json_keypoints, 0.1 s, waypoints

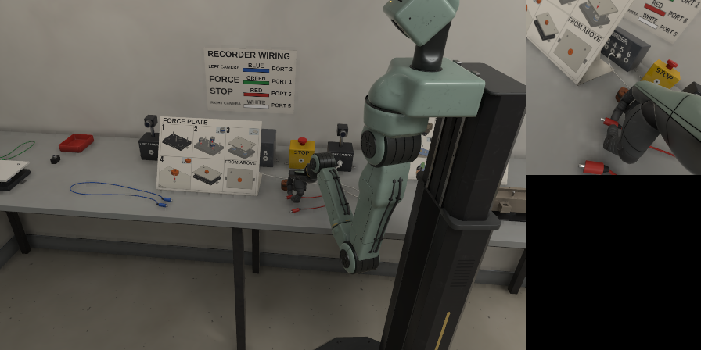R 263 -445 833, 20 3 -98, 19 -98 1, 2, tips 22 39 128, 25 65 131, 8 54 76, -13 51 68. Base. Camera 414 885 1720, -2 -86 -51, -100 2 0
{"arm": {"points": [238.5, -448.8, 950.3, 260.7, -434.2, 832.8, 264.8, -455.8, 832.9], "thumb": [22.2, 38.6, 128.1], "index": [25.2, 65.4, 130.6], "middle": [8.4, 54.0, 75.7], "ring": [-13.5, 51.2, 67.6]}, "base": [0.0, 0.0, 0.000]}

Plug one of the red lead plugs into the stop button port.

{"arm": {"points": [211.6, -456.0, 982.5, 247.1, -440.7, 868.4, 246.9, -460.7, 867.4], "thumb": [22.3, 41.9, 126.8], "index": [25.8, 61.3, 128.6], "middle": [8.4, 53.8, 76.3], "ring": [-13.5, 50.9, 67.9]}}
